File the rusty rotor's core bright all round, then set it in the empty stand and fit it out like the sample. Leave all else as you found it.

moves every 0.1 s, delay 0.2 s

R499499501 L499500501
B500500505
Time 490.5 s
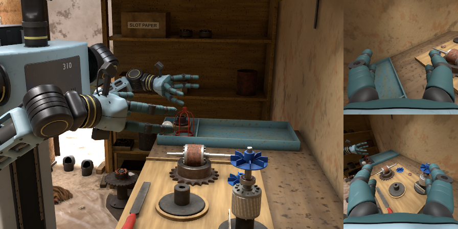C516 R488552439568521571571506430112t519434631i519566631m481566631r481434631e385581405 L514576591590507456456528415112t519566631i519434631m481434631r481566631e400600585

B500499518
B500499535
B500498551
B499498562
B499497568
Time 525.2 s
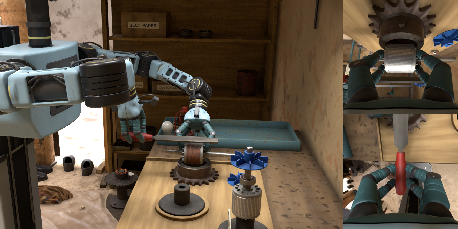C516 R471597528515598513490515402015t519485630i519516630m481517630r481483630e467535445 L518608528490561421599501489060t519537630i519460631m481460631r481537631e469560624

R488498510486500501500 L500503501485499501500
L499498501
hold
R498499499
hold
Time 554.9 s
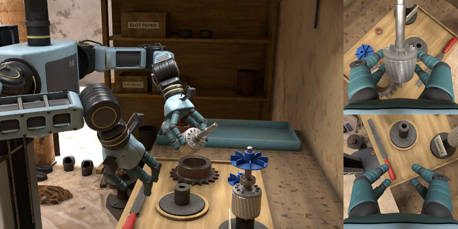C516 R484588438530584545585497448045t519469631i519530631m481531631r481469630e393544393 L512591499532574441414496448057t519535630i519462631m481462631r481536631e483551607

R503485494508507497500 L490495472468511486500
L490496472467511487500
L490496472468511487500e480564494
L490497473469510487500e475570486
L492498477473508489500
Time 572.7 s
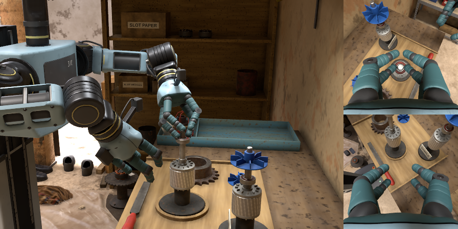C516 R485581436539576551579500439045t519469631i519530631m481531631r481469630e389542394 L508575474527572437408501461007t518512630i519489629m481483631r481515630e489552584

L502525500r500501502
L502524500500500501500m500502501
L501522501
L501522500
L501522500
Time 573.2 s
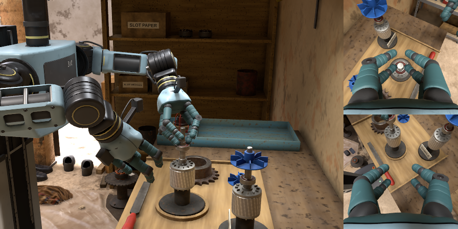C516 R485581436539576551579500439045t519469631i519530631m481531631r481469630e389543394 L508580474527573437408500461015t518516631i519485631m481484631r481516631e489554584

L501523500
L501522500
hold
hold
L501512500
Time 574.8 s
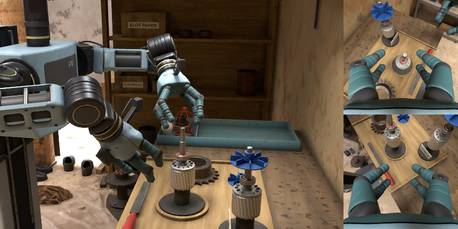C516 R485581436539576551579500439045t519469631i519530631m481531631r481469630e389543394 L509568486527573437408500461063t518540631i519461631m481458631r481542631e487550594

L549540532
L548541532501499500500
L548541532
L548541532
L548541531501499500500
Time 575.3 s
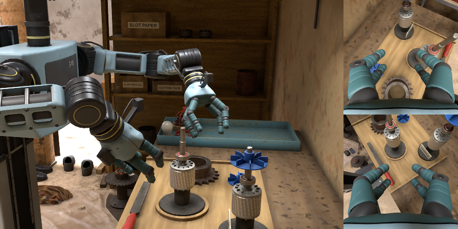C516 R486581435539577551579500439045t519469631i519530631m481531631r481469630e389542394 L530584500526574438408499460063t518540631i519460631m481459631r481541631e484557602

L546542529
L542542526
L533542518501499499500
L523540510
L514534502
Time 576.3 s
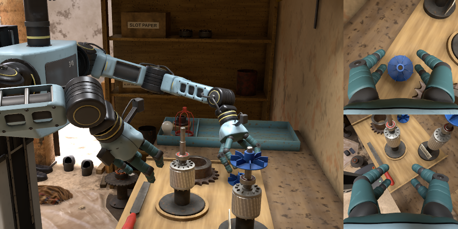C516 R486581435539577551579500439045t519469631i519530631m481531631r481469630e389542394 L553614511527575440409500459063t518540631i519460631m481460631r481541631e483568598

L500505500t500494500i500506500m500506500r500494500
L500511500t500488500i500512500m500512500r500488500
L500515500t500488500m500512500r500488500
L499515501t500488500i500512500m500512500r500488500
Lt500488500i500512500m500512500r500488500
L499504501t500488500i500513500m500512500r500488500
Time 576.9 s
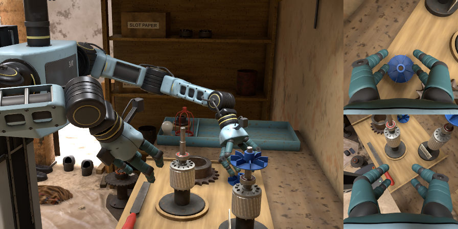C516 R486581435539577551579500439045t519469631i519530631m481531631r481469630e389542394 L553618511527575440409500459043t518529631i519470631m481469631r481531631e482570597

Lt500489500i500512500m500512500r500488500
Lt500495500i500506500m500505500r500495500
Lt500496500i500505500m500506500r500495500
Lt500498499i500503498m500504498r500496498
Lt500495498i500508497m500509497r500491497
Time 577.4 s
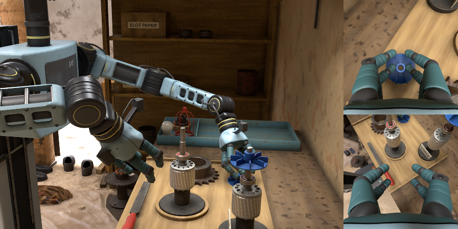C516 R486581435539577551579500439045t519469631i519530631m481531631r481469630e389542394 L553619511527575440409500459014t518515631i519484631m481482632r481518632e482570597

Lt500492496i500513494m500515494r500485494
Lt500492496i500514494m500517493r500483493
Li500510495m500516493
Lt500498499i500504498m500514494r500486494
L499495501t500505502i500494503m500504499r500496499
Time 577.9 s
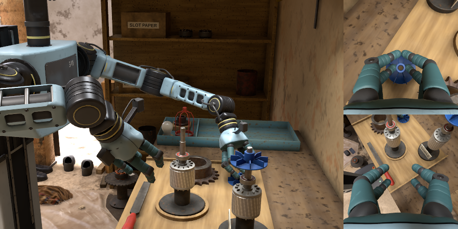C516 R486581435539577551579500439045t519469631i519530631m481531631r481469630e389542394 L553620511527575440409500459000t518508628i519495627m481484631r481516631e482570597

L498484500
L495469497
L487453492t500499500i500501499m500509497r500491497
L479443485t500493498i500509496m500515494r500485494
L471439479t500492497i500510495m500517493r500484493
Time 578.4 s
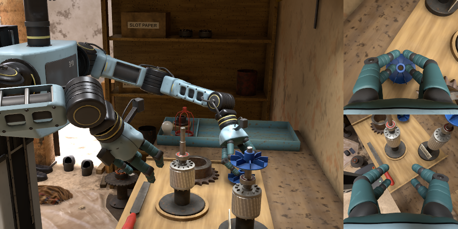C516 R486581435539577551579500439045t519469631i519530631m481531631r481469630e389542394 L553613511527575440409500459006t518512630i519490630m481483631r481517631e483567598

L466438474500501501500
L463439472t500498499i500503498m500514494r500487495
L462439471t500505501i500494502m500504498r500497499
L462439471499502500500
L462440471t500504502
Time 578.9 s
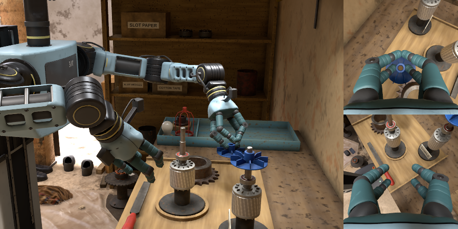C516 R486581435539577551579500439045t519469631i519530631m481531631r481469630e389543394 L540587500527575440409500460000t518508628i519495627m481483631r481516630e486557598

L461441471t500499500i500501500m500509497r500491497
L461447471t500494498i500509497m500515495r500485495
L459459469500501500500t500493497i500510496m500517494r500484494
L458474469
L459488469t500498499i500503498m500514495r500487495
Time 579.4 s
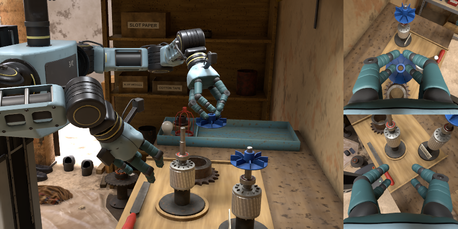C516 R486581435539577551579500439045t519469631i519530631m481531631r481469630e389543394 L524563487526575439408500461000t518509629i519494628m481483631r481516631e489545589

L464499474t500504502i500494502m500504499r500496499
L475509482
L485513490r500496499
L493510496t500499500i500501500m500509497r500491497
Lt500494497i500508496m500515494r500485494
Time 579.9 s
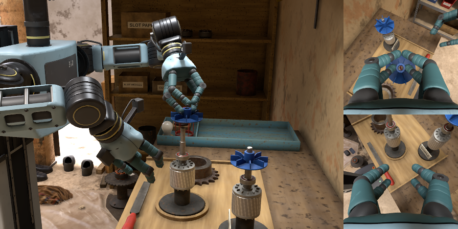C516 R486581435539577551579500439045t519469631i519530631m481531631r481469630e389543394 L509560475526575439408500461004t518511630i519491629m481483631r481517631e489543581

Lt500493496i500510495m500517493r500484493
Lt500495497i500508496
Lt500498500i500504499m500514495r500487495
Lt500505502i500494503m500504499r500497499
L499501502
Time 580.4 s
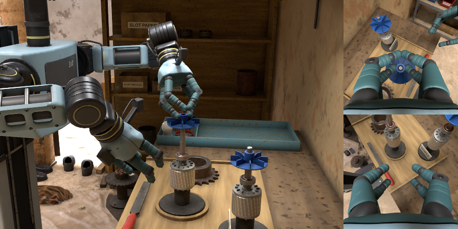C516 R486581435539577551579500439045t519469631i519530631m481531631r481469630e389543394 L508562474526575439408500462000t519507628i519495627m481484631r481516630e489544581

L499502501
L499504501t500498500i500502499m500510497r500490497
L499505501t500493497i500510495m500516493r500484494e500500500
L499506501m500517493e500500501
L499506502
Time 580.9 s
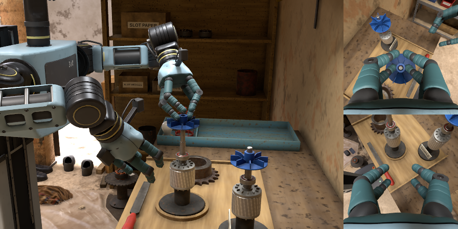C516 R486581435539577551579500439045t519469631i519530631m481531631r481469630e389543394 L508563474526575439408500462003t518511629i519491629m481483631r481517631e489544581

L499506502t500499500i500501500m500512496r500488496
L499507502t500505502i500494503m500504499r500496499
L499506501
L499506501i500495502
L499506501t500498499i500503498m500510496r500490496
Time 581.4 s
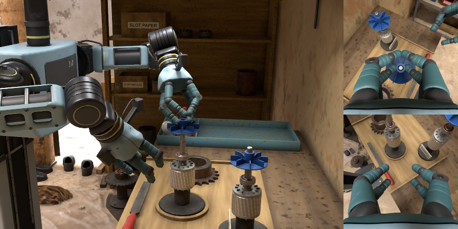C516 R486581435539577551579500439045t519469631i519530631m481531631r481469630e389542394 L508566474526575439408500462000t518510629i519493628m481483631r481517631e489545582

L499506501t500493497i500510495m500516493r500484493
L499506501
L499506501
L499507502t500499500i500501500m500512496r500489496
L499507502t500504502i500494503m500504499r500496499
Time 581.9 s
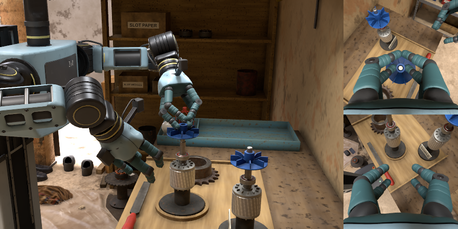C516 R486581435539577551579500439045t519469631i519530631m481531631r481469630e389542394 L508569474526575439408500462000t519508628i519495627m481484631r481516630e489546582

L499507502
L500506501r500496499
L499506501t500498499i500502498m500510496r500490496
L499505501t500493497i500510495m500516493r500484493
L499504501m500516493
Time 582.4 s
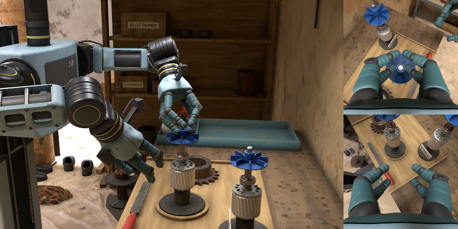C516 R486581435539577551579500439045t519469631i519530631m481531631r481469630e389542394 L508572474526575439408500462005t518511630i519490630m481483631r481517631e489548582

Lr500484494
Lt500499500i500501500m500512496r500489496
Lt500504502i500494503m500504499r500496499
hold
Li500495502r500496499
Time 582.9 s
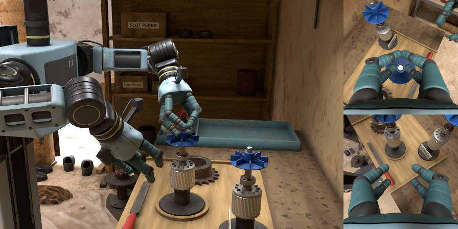C516 R486581435539577551579500439045t519469631i519530631m481531631r481469630e389542394 L508573474526575439408500462000t518508629i519494628m481484631r481516630e489548583

Lt500503501i500496501m500503499r500497499
Lt500509501i500490501m500497500r500504500
Lt500516501i500484501m500490500r500510500
Lt500516501i500483501m500488500r500512501
Lt500511500r500513501
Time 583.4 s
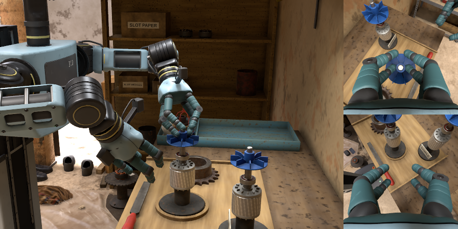C516 R486581435539577551579500439045t519469631i519530631m481531631r481469630e389542394 L508573474526575439408500462019t518519631i519483630m481481631r481518630e489548583

L499499501r500512501
Lr500505500
Lr500501500
L499494503r500498500
L498486504
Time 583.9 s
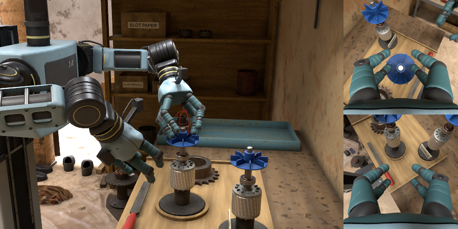C516 R486581435539576551579500439045t519469631i519530631m481531631r481469630e389542394 L508574474526575439408500462042t518529631i519471631m481471631r481531631e489548583

L496476509
L492467518
L488462527
L486459533
L486461533
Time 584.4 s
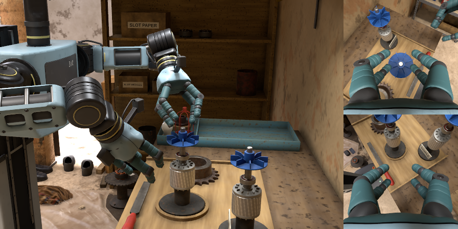C516 R486581435539576551579501439045t519469631i519530631m481531631r481469630e389542394 L506563479526575439408500461042t518530631i519471631m481471631r481530631e489544586

L487465531
L489472525
L492478520
L495485513
L497492508
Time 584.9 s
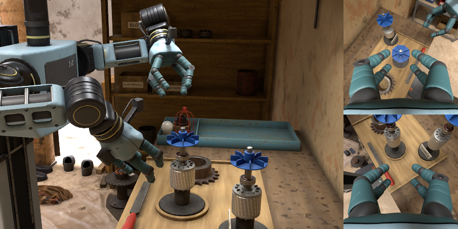C516 R486581435539576551579500439045t519469631i519530631m481531631r481469630e389542394 L501549491526575439408500461042t518530631i519471631m481471631r481530631e487539595

L498497504
hold
hold
hold
hold
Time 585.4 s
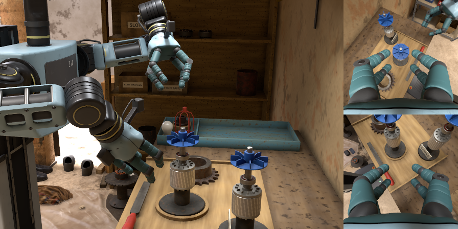C516 R486581435539577551579500439045t519469631i519530631m481531631r481469630e389542394 L501548493526575439408500462042t518530631i519471631m481471631r481530631e486538596

hold
hold
hold
hold
hold
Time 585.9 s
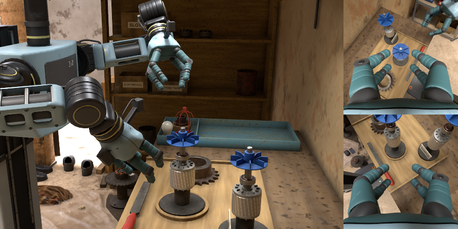C516 R486581435539577551579500439045t519469631i519530631m481531631r481469630e389542394 L501548493526575439408500462042t518530631i519471631m481471631r481530631e486538596

done
